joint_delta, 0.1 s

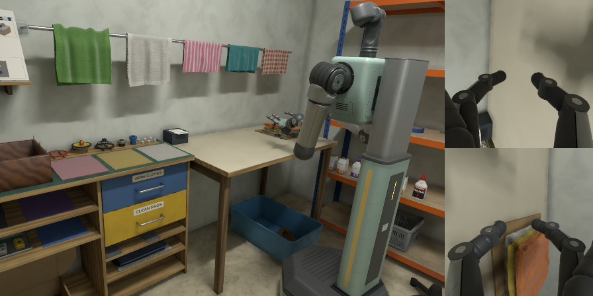R joints 9 18 14 98 -60 -32 39, 651 -256 863, 75 43 -50, 51 11 85, 33, tips 0 -26 145, 23 102 129, 0 25 147, -23 103 129. L joints 12 -3 -52 98 49 -48 2, 606 -64 863, 86 -14 -49, -51 -11 -85, 33, tips 0 26 145, 23 -102 129, 0 -25 147, -23 -102 129. Torso joints 718. Base. Camera -683 1280 1286, 77 -56 -29, -57 -82 6

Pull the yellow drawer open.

R499498497508501495502499t500501500i500500500m500499500r500500500 L497505502508499499501500t500499500i500500500m500501500r500500500 B497520502
